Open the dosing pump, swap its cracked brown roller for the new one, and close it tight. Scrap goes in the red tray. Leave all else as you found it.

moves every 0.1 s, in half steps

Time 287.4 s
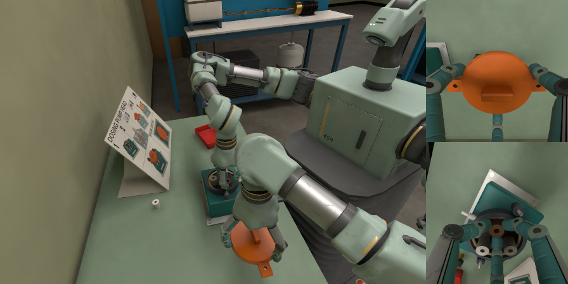C537 R504641375500600500402500481021t500482646i516509646m484510647e489571444 L516627318500600500566499424106t500562648i553470647m447471647e569583275

Ri496498498m504497498e492536499
Re487560499
Re486576498
Re488580497
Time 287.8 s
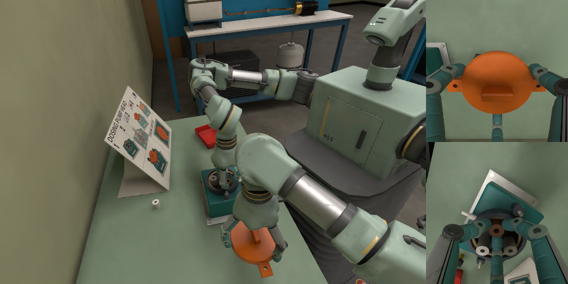C537 R504641375500600500402500481021t500481647i515508646m484509646e488578444 L516627318500600500566499424106t500562648i553470647m447471647e569583275

Re491578491
Re493578490
Re493578487
Re497574485 Le498498501
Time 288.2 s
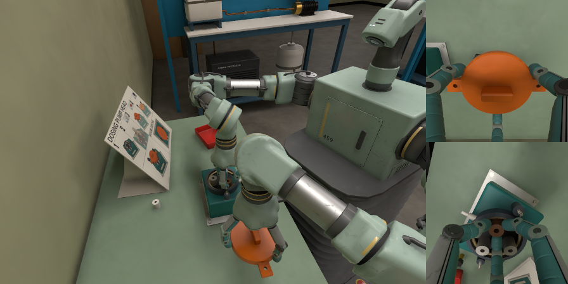C537 R504641375500600499402500481021t500481647i515508646m484509646e486590443 L516627318500600500566499425106t500562648i553470647m447471647e569583275

R503492500e499556486
R503476500
R502454506
R500436527
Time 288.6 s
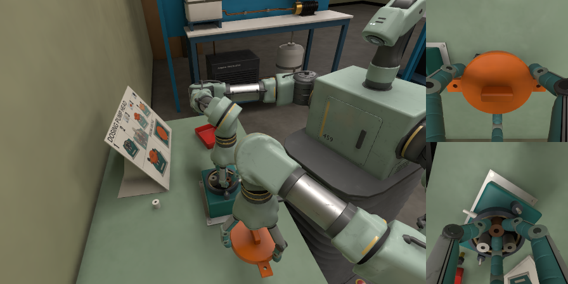C537 R504638376500600499402500481021t500481647i515508646m484509646e486596442 L516627318500600500566499425106t500562648i553470647m447471647e569583275

R494430554
R488448590500502500500
R483474616
R481496634502502499500e528502635
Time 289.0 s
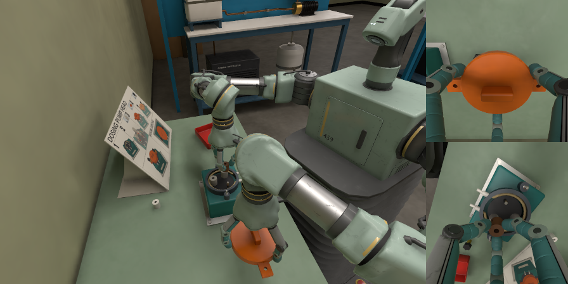C537 R502630387500600499402500481021t500481647i515508646m484509646e487590453 L516627318500600500566500425106t500562648i553470647m447471647e569583275

R480504640
R480508640502502499500t500504498i497499499m503497498
R482508639
R482508639501502502500
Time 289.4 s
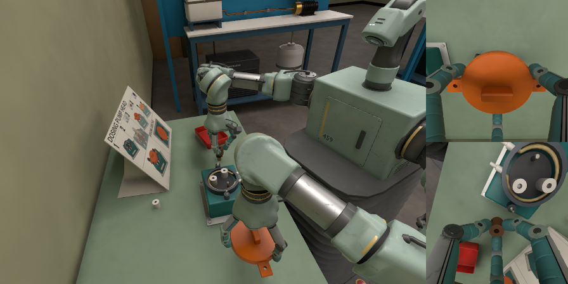C537 R498631409500600499402500482021t500482646i515509646m484509646e495591477 L516627318500600500566499424106t500562648i553470647m447471647e569583275

R482508639501502502500
R482508639
R482508639502504499500
R482508639
